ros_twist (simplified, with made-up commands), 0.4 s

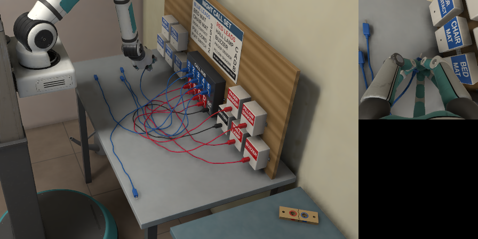R 567 258 101, 48 56 -68, 61 -77 -20, 7, tips 0 -10 142, 5 -2 140, 6 8 141, -3 14 143, -12 -9 144. Base. Camera -97 -1507 1201, 35 72 -60, 92 -40 5

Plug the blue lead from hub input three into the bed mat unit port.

twist: {linear: {x: 0.048, y: -0.049, z: -0.016}, angular: {x: 0.05, y: -0.04, z: -0.70}}
gripper: {position: 0.007}
thumb: {thumb_x: 0.000, thumb_y: 0.014, thumb_z: -0.010}
index: {index_x: -0.017, index_y: 0.004, index_z: -0.017}
middle: {middle_x: -0.010, middle_y: -0.012, middle_z: -0.017}
ring: {ring_x: 0.010, ring_y: -0.015, ring_z: -0.017}
little: {little_x: 0.017, little_y: 0.005, little_z: -0.020}
cmd_vel: {linear: {x: 0.000, y: 0.000}, angular: {z: 0.000}}
